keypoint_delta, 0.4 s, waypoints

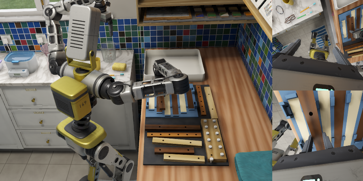R 88 1056 1351, 0 100 0, 100 0 0, 32. L -228 705 1515, 0 100 0, 79 0 -62, 110. Base. Camera 1132, -3 60 80, 100 6 0

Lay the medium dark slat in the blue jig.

R493512520533501502469501500 L501500500 B500500500
